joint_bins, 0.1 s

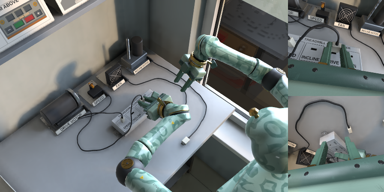R joints 79 29 -51 80 116 -108 -3, 608 -125 114, 10 46 -88, -98 18 -2, 44. L joints 84 12 -90 91 44 -105 -55, 652 34 79, 88 14 -46, 16 -99 0, 21. Torso joints 260. Base. Camera 25 479 1162, 48 -34 -81, -60 -80 -1

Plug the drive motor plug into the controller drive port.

128 128 128 128 128 128 128 101 127 128 127 128 127 129 128 0 128 128 128 128
